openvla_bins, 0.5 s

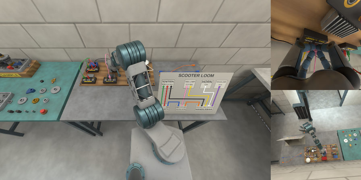R -208 -215 897, -34 -8 94, -87 -34 -35, 13, tips 0 -15 156, 13 0 155, 0 17 157, -17 0 156. Base. Head 2 56. Camera 1536, 0 -56 -83

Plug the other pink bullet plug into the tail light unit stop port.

128 128 128 128 128 128 57 128 121 129 137 128 130 128 132 129 124 128 129 128 128 128 128 128
